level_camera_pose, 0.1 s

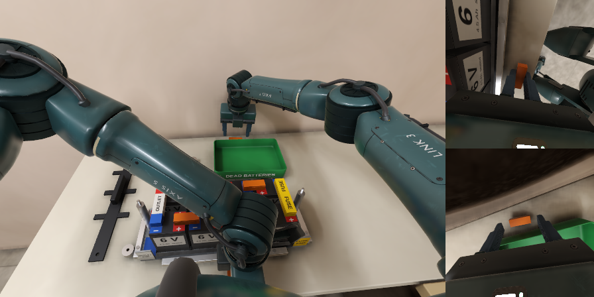R 49 439 574, 0 97 22, 100 1 -5, 70. L 35 450 127, 0 100 0, 5 0 -100, 17. Base. Head -10 42. Camera 485, 0 67 74, 100 0 0
R512610393500597522600501495070 L509612282500600500505500400017 B500500500 E500500

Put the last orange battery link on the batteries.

R512616393500597523600501496030 L508599283500600500505500400000
